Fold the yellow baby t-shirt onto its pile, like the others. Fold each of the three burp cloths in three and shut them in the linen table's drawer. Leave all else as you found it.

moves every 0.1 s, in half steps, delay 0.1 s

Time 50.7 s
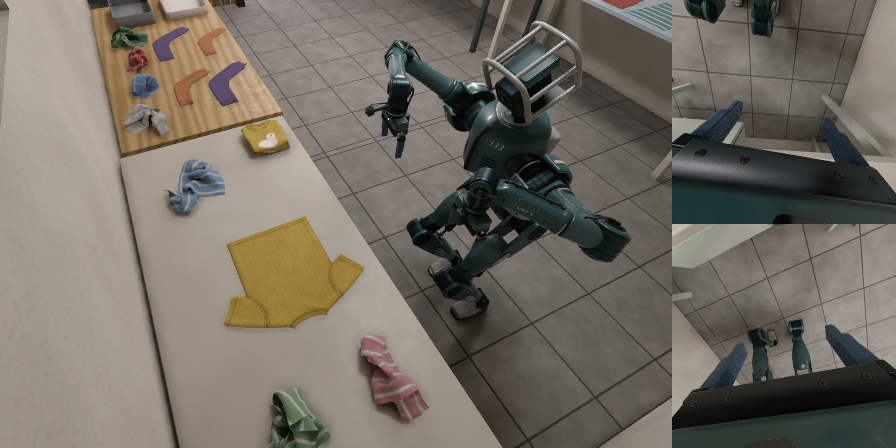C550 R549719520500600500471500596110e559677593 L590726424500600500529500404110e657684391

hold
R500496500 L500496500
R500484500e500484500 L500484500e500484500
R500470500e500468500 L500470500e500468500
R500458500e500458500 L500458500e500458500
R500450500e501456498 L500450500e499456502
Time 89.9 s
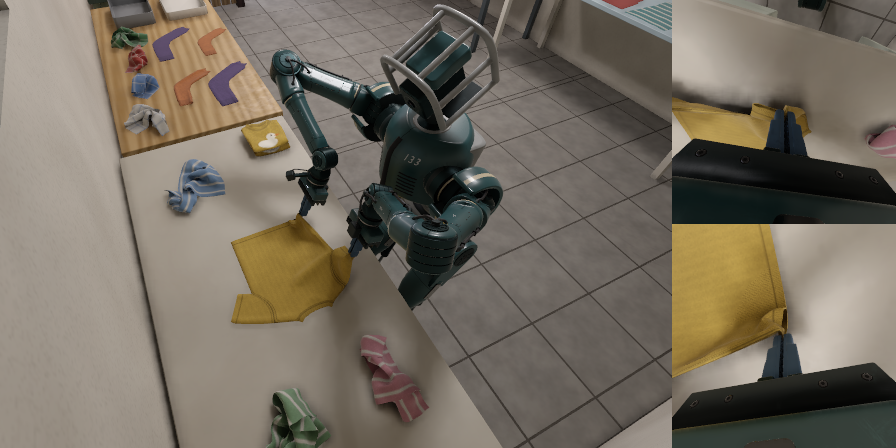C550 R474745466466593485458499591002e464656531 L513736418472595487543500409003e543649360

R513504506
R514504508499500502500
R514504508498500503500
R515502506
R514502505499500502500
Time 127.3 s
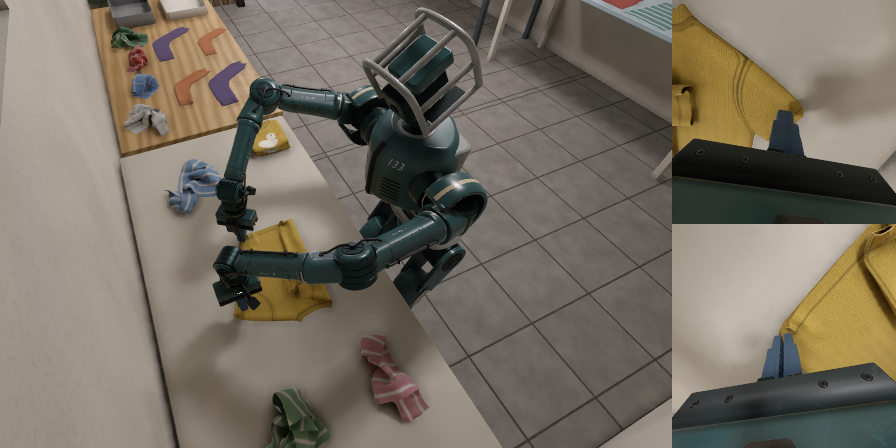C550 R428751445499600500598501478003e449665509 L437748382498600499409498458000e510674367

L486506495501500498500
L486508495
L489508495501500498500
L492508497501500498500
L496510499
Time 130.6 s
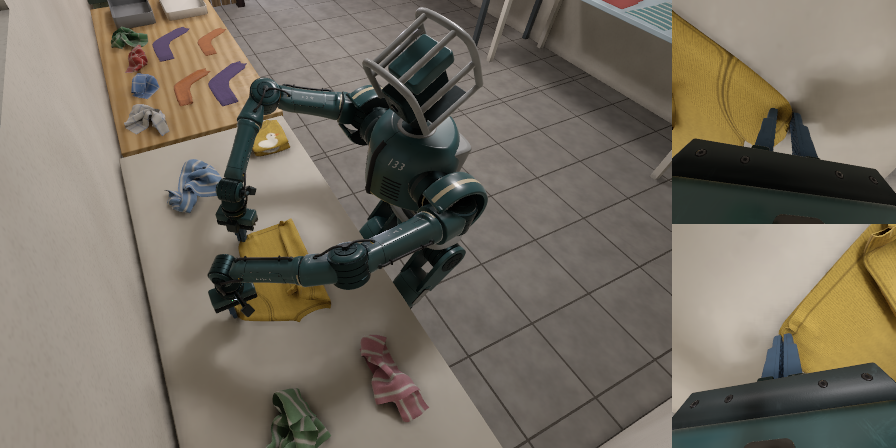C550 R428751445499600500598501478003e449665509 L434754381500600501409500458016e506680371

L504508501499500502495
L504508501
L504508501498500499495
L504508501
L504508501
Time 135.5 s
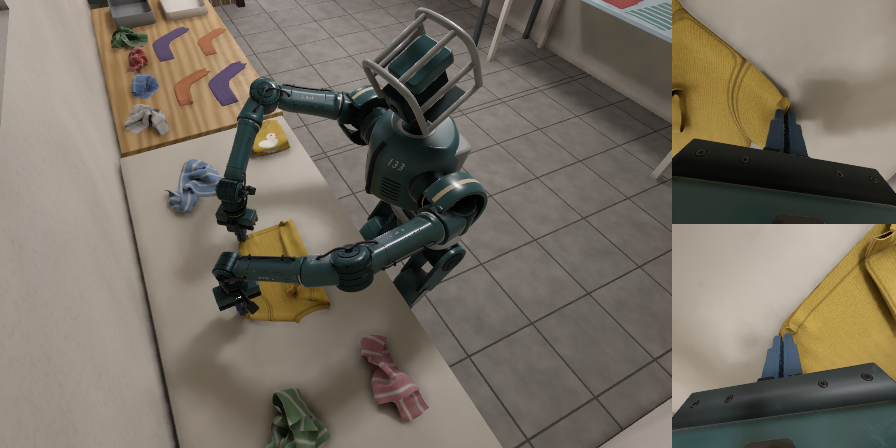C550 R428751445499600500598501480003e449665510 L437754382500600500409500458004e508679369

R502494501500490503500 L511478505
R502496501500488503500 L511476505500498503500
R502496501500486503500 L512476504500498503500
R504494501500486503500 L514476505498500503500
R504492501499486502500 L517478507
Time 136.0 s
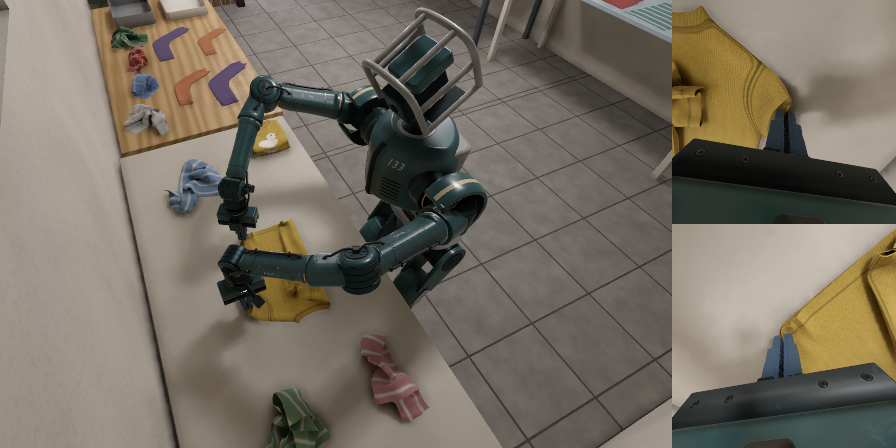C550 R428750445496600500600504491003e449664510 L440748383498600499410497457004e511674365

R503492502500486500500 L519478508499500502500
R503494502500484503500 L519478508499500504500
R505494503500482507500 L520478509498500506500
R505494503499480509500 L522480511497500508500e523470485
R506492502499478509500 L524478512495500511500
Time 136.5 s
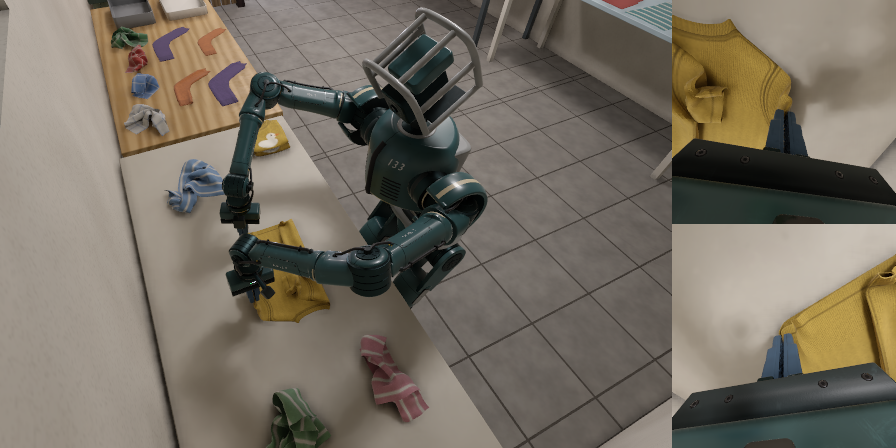C550 R429748446492600499600508506003e449663512 L445742386493600497410493457004e516669360

R508492503497478510500 L526478511495500511500
R509492504497478510500 L526480511495500511500
R509492504497476510500 L526482511495500511500
R508494503496476512500 L528484512495500511500
R508496503496476512500 L528488512495500511500
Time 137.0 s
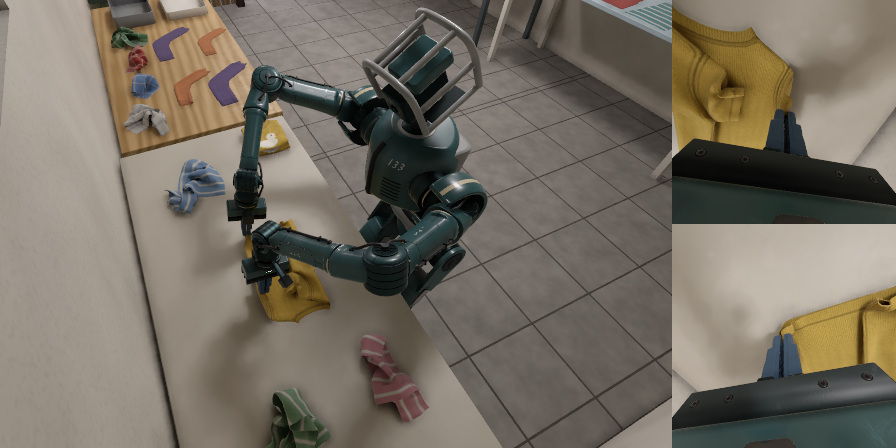C550 R431746446483598494595518527003e450660516 L452736389483598492411481458004e523661356

R508498506496476512500 L526494511494500513500
R508498506496474512500e498510530 L525500510492500514500
R508500503494474513500 L525506510491500516500
R508504503491474513500 L523508509491498516500e511484498
R508506503491472513500 L522512511491500516500
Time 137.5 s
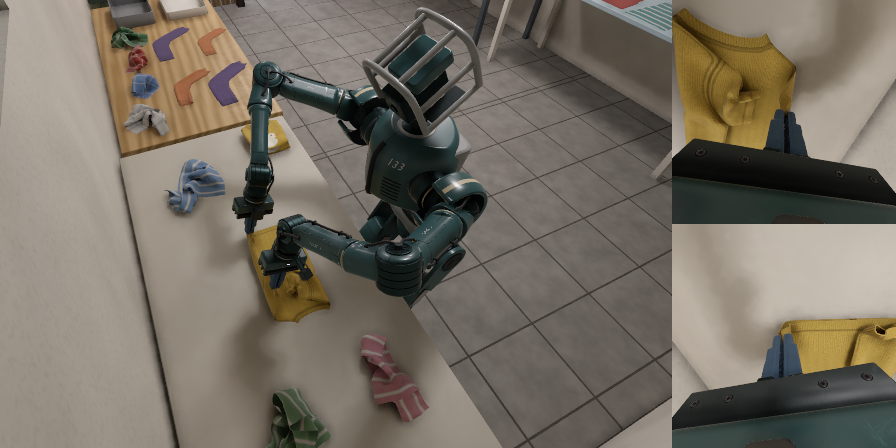C550 R434745447474595484583530547003e451660523 L459736392470594486415467460004e528657353

R507504505491472513500e501518537 L522514511492500519500
R507506505491474513500e499530539 L522516511492500519500
R506506502489474512500e501526540 L521516508491500516500
R506504502490476510500 L519516508492500514500
R505504503490476510500 L519516508492500514500
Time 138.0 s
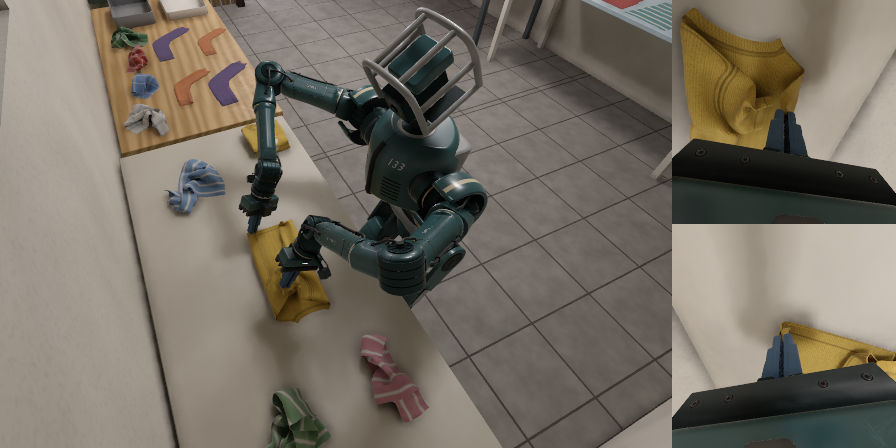C550 R435747448469590468564544562003e451665532 L465740394455587479421451463004e529656353

R505504503490478510500 L519514508492500514500
R505506503490480507500e506526536 L516512509494500513500
R506506502491482506500e506534541 L515514506494500513500
R505504503491484506500 L515514506494500513500
R503504502491484506500 L514512508495500511500
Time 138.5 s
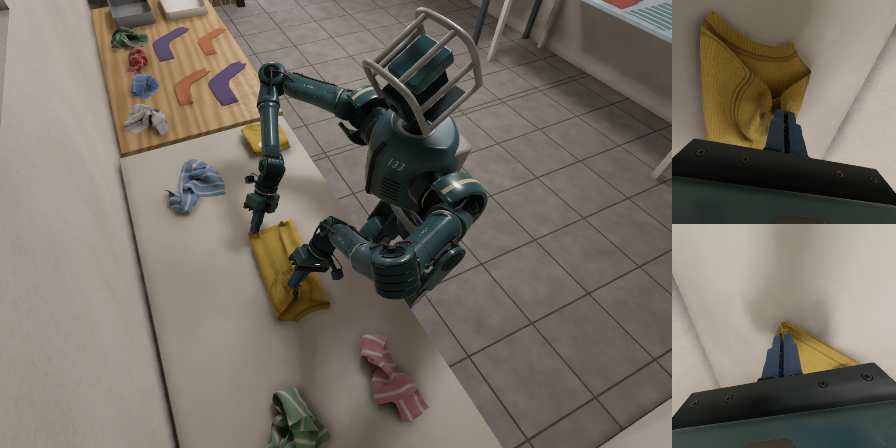C550 R437748449469584455548555569003e452671542 L470744397445579474428439466004e527659353

R503506502491484506500 L513512506496500509500
R503504502491486506500 L511512505496500509500
R505502503492488504500 L511512505496500509500
R503504502494488505500 L509510504496500509500
R502504501495490504500 L508510503497500508500e493522500
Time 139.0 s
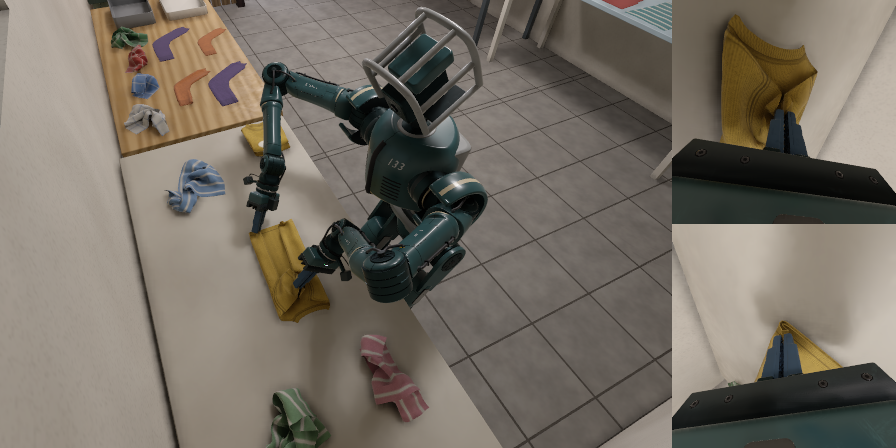C550 R438749450472578444536562570003e455674548 L473747398438573471434431469004e524664354

R502502501496494502500 L505506503e498514496
Le501506496
hold
hold
hold
R500502500 L503500500
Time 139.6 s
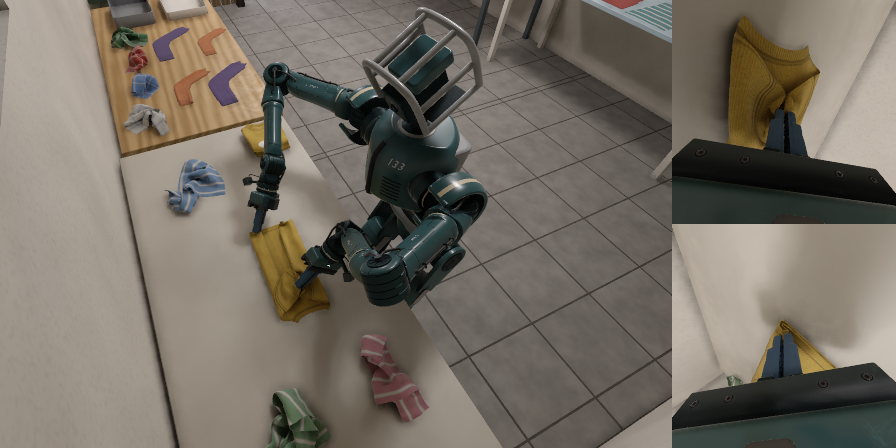C550 R438749450473576442532564569003e455676550 L474748399436571470436429470004e523667354

R502502501 L504502501
R503504502 L506502502
R505504503 L505502503
R505504503 L505502503
R503504502500500500516 L505502503500500500514
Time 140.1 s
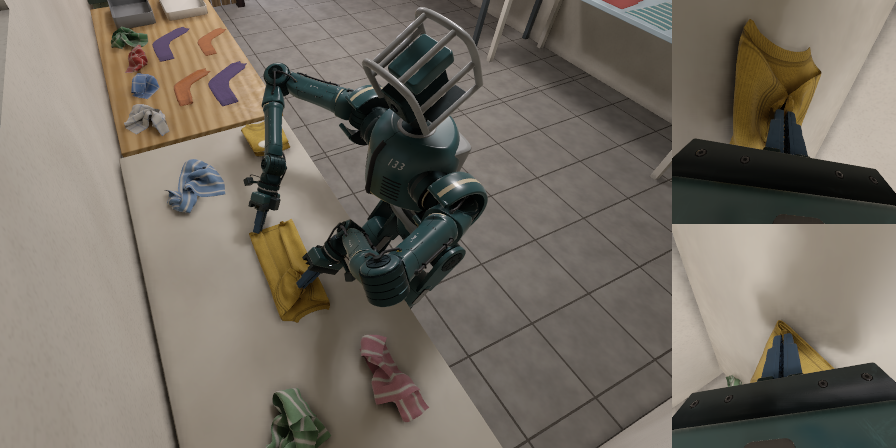C550 R439750450473576442532564569003e456676550 L475748399436571470436429470004e523667354

L506500502
R503500500
R503500502 L502498501
R503502502 L502498501
R503500502 L502496501
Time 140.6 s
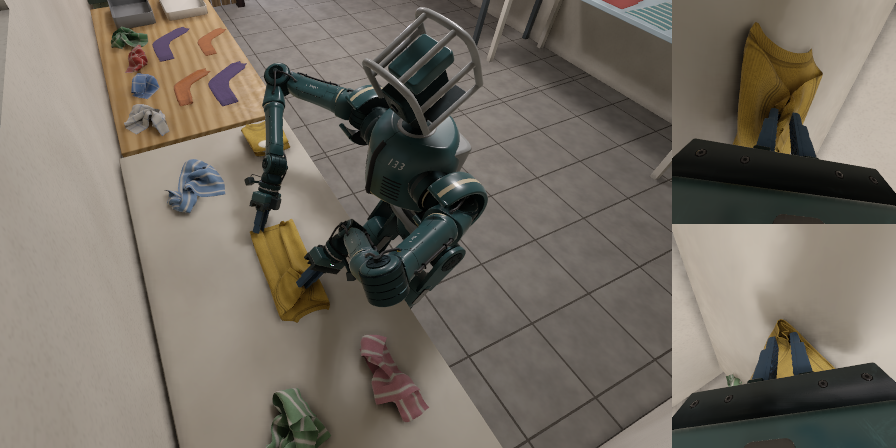C550 R439750450473576441532565569018e456677551 L476748400436571470436429470018e523668354

hold
R502500501 L502498501
R503496502 L503496502
R508484513 L513486506
R510474524500500500503e520502534 L523478509500500500503
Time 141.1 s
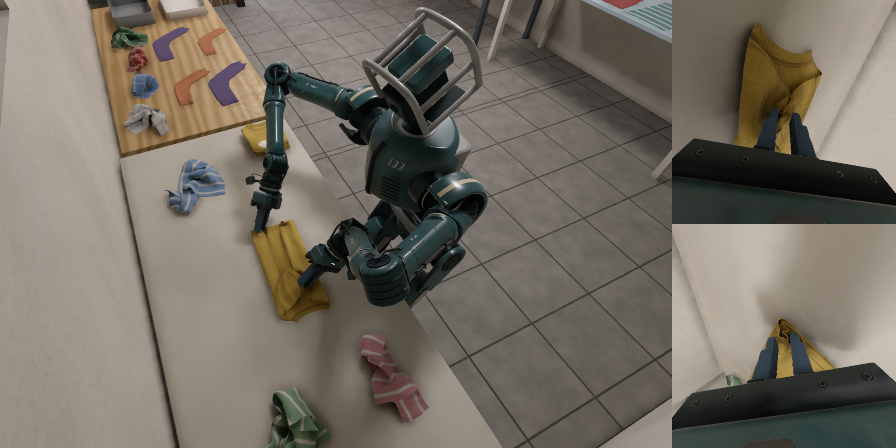C550 R440749451473577442532564569019e456676551 L477747400436571470436430470018e523667354

R511468530503498500503 L526472511
R510468527506494499500 L522470511500500497504
R507468525510490497500e517482524 L513470506503500492500
R505470523514486498503e514486518 L503472502506500485500
R504470522517484497500e510484510 L499472502508500481500
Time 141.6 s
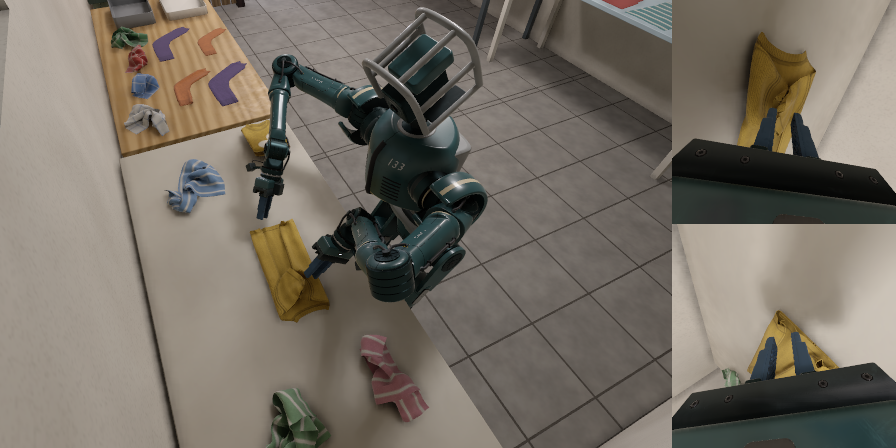C550 R443740458477580444529560574025e461674560 L482739402439574472433433469022e525662354

R505472521520482497500 L498470503509500480505
R506470519520482497500 L498468503511500478500
R506472519520480497504 L498472503511500478500
R504472518520480497500 L498474506509500480500e517474500
R503474517520482497500 L497474508509500480504
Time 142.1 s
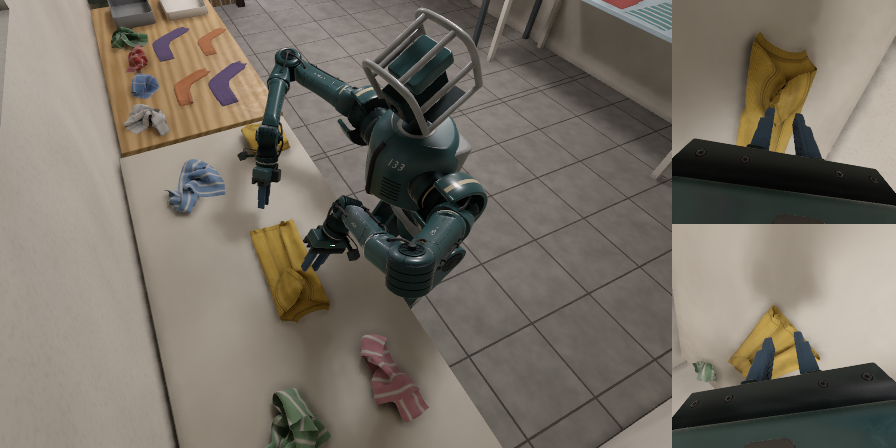C550 R444733464488589456516545588029e463669561 L482731403455587479422450463027e533654351

R502478514520482497500 L497476508511500478500
R502482511520482497504 L495480507511500478500
R501486508520482497500 L495482507508500481500
R503488507517484497500 L497486508508500481503
R501492506515486496500 L497490508507500483500
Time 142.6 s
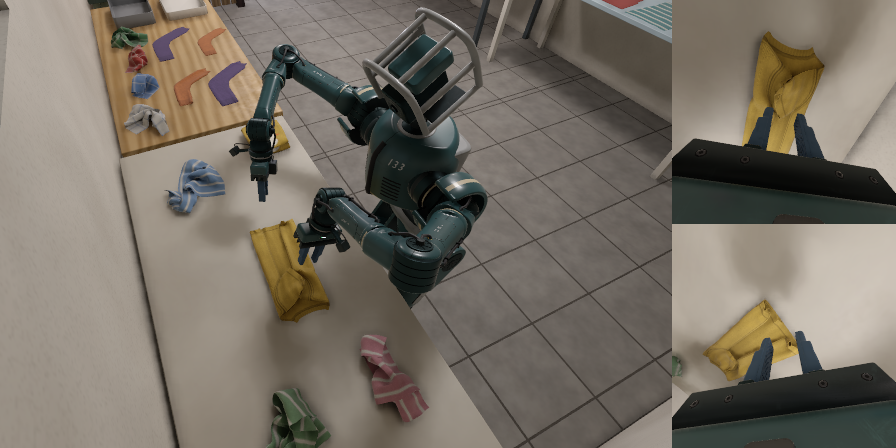C550 R445727467497596472502528596033e462664556 L481725405472595486414469460034e535651352

R499496504514486498500 L495494507508500486500
R499498502513488499500 L495496507506500487500
R500498500511490498503 L498496506505500489500
hold
L499500502501500498500
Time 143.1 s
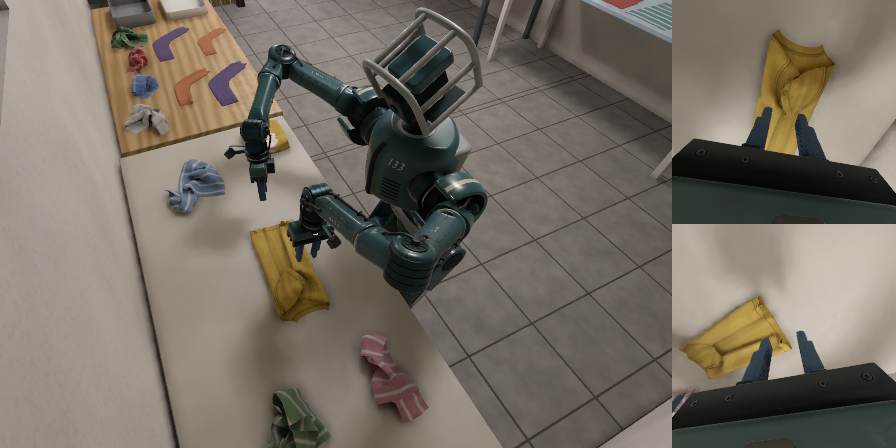C550 R445726468502598483491517598036e459661551 L480724407484598492411482458034e533652353

R502500501500500500500
hold
R500500500
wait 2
R506504499500502503500 L489500505501504498500
R513508499502504504500 L477500508500510497500
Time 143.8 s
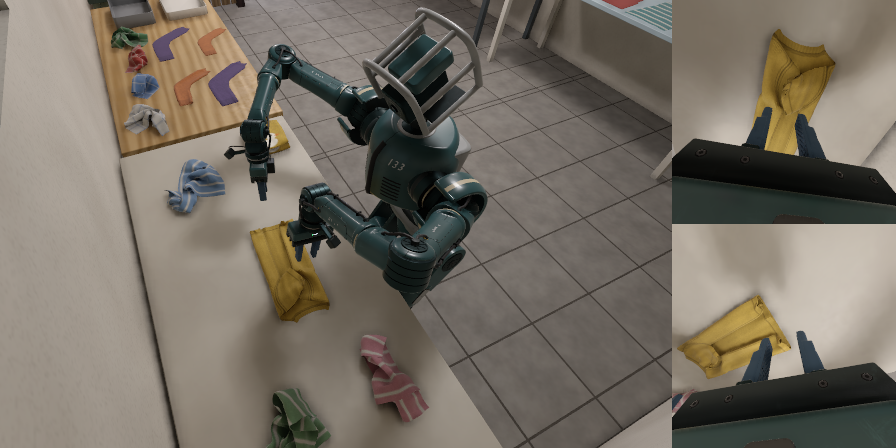C550 R445726468502599483491517598036e459661550 L480724407484598492411482458034e532652353

R518508498501504506500 L472500512501512496500
R520510499503504507500 L469502512502514497503e478502517
R523510499503506507500 L467502516502516497500
R523510499503506507500 L464502516502516497500
R523512499501508508500e500486490 L462502519502518497500
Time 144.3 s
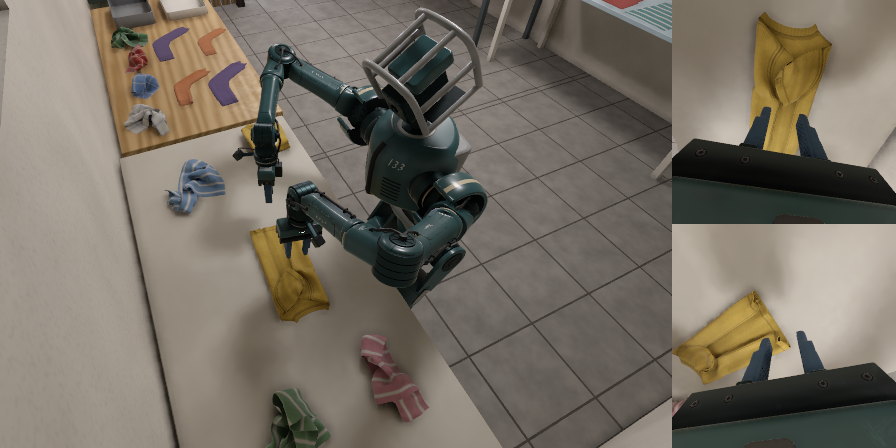C550 R450729468496599485495515599036e459660549 L472724410487599495406486469037e527653357

R524514497503508510500 L461504521502520494500
R524514497504508508500 L461504521502520494500
R524514497504508508500 L459504523503520495500
R522514496503508510500 L460504526503522495500
R520514497503508510503 L462506527503522495500
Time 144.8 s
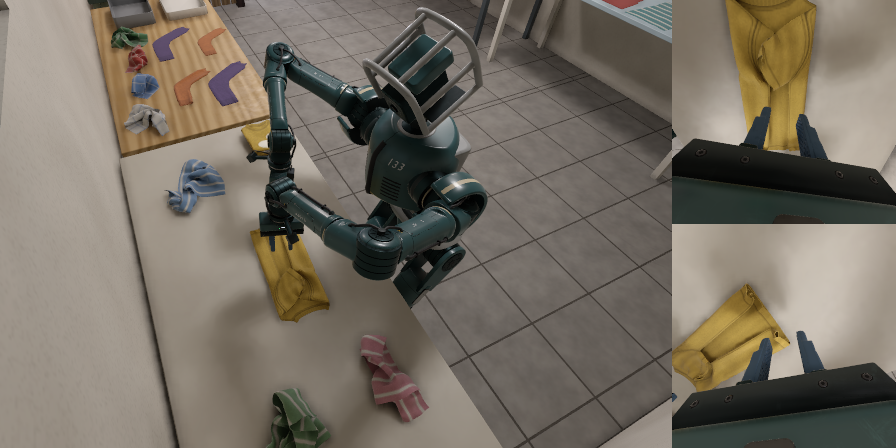C550 R457732467487599489501512599036e458657545 L462725416491600499401491486037e518657363

R518516496503508510500 L463508528502522497500
R516516494503508510500 L464508531503524495500
R512514494503508507500 L465508532502524494500
R507514493502506504500 L467508533502524494500e470514542
R507516493 L471510534503524495500e473512542
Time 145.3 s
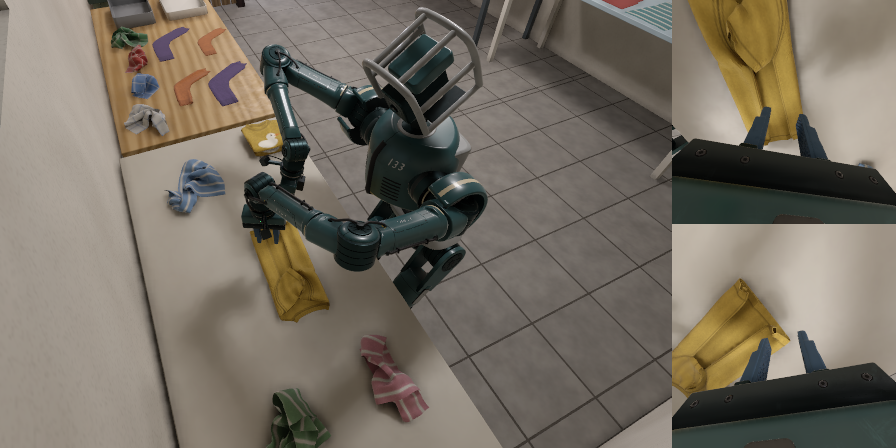C550 R461736466478597493508509599039e455655537 L452727424497600503400497508037e509663372

R506516492500502503500 L475510536503524495500
R506516492502502501500 L475512539501524496500
R506514492 L476514541501524496500
R505514493500502500500 L476516544501522496500
R506514495 L475520546502522497500
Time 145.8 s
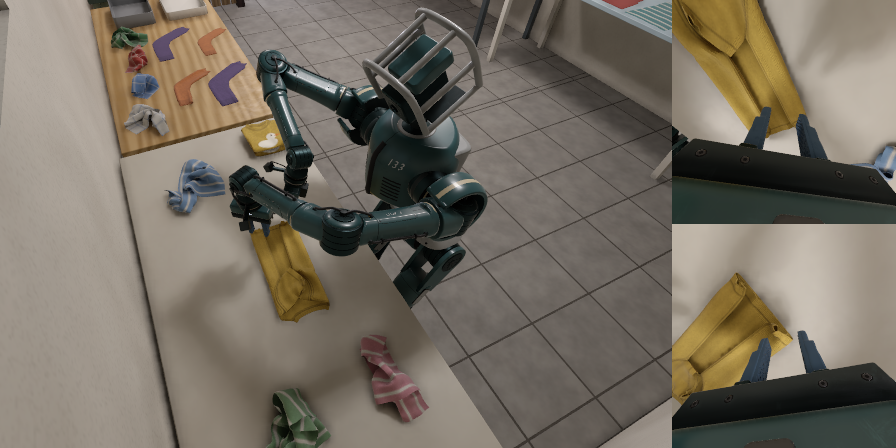C550 R463740464476597495510508599039e453656531 L444730434504600505405502530037e501667385

R506514495500502500500 L476522547502522497500
R505514493 L477524543501522496500
R503512495502502501500 L482524536500520497500
R502512497 L484526530501520498500
R503512495e499498484 L488528521501518498500
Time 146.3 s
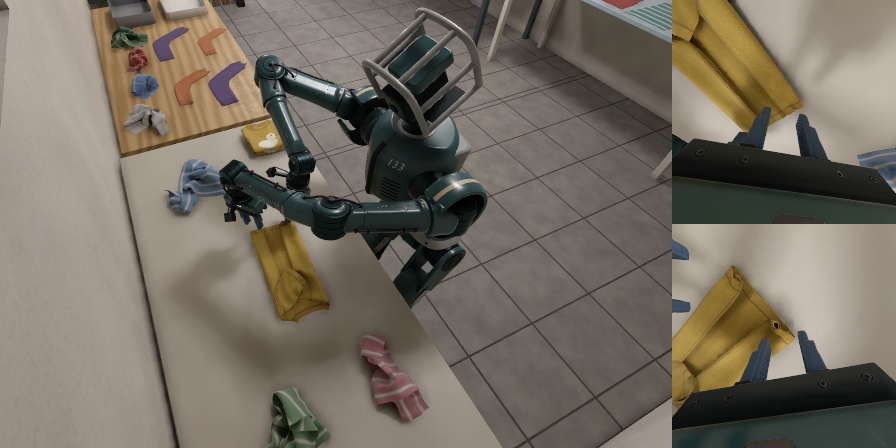C550 R464744462476597496512508599039e452658527 L439736446509600505413505549037e496675402

R503510495500502500500 L491528516500516497500
R501508496 L494528508500514497500
R501508496 L498530503501510498500
R501508498 L499534502
R501508498 L500534500e499512504
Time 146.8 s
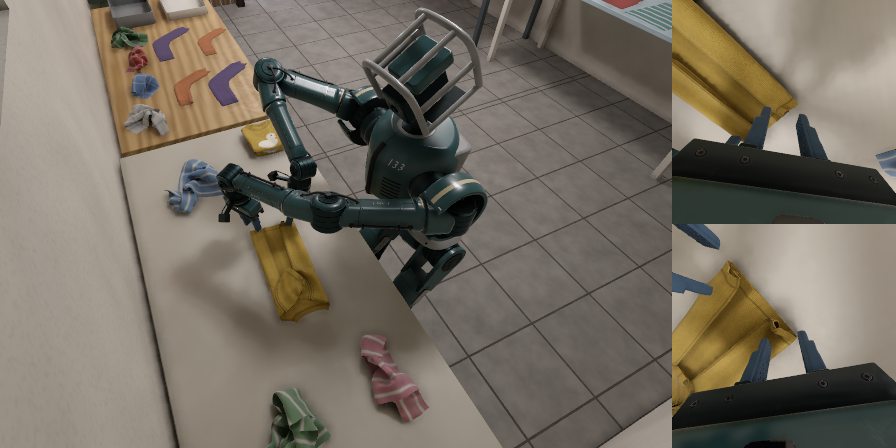C550 R464747461475597496513507599039e451658524 L437743449512599504421507561037e495681410

R501506498500502500500e497504493 L500522500
hold
hold
hold
hold
